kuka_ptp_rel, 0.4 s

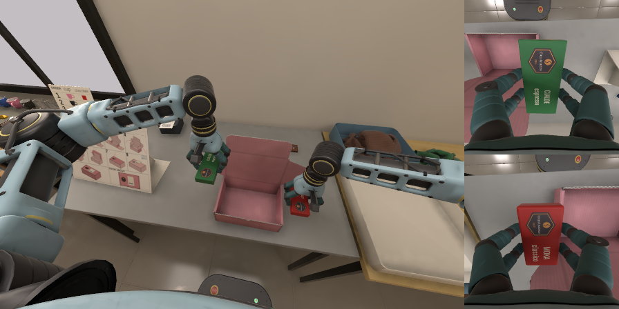R joints 94 46 -112 113 85 -72 -24, 421 -166 957, 0 0 -100, 0 100 0, 53, tips 19 -36 131, 19 34 131, -19 34 131, -19 -35 131. L joints 86 45 -79 114 91 -98 -21, 423 138 1087, 0 0 -100, 0 100 0, 50, tips 19 34 131, 19 -33 131, -19 -33 131, -19 33 131. Torso joints 784. Base. Camera 131 14 1482, 65 12 -75, 19 -98 0

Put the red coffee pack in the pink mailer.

R: PTP_REL {A1 -4.27, A2 -17.04, A3 1.30, A4 -10.57, A5 -0.08, A6 1.30, A7 7.15}
R: GRIP(38.4)
L: PTP_REL {A1 0.03, A2 -0.01, A3 0.02, A4 0.08, A5 0.02, A6 -0.03, A7 0.09}
L: GRIP(35.3)
